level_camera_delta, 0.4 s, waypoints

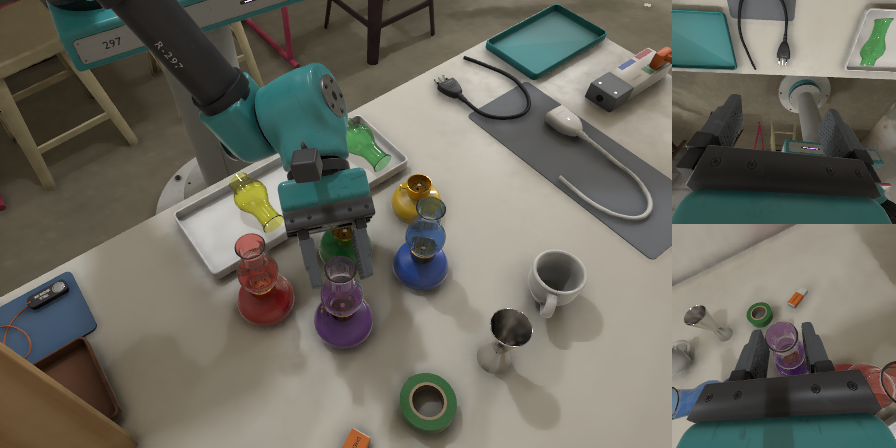R -12 485 280, 19 43 -88, -98 0 -22, 43. L 162 363 710, 0 100 0, -89 0 -46, 94. Camera 599, -3 82 58, 100 3 0

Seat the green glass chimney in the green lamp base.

R498492514502500500499 L500500500
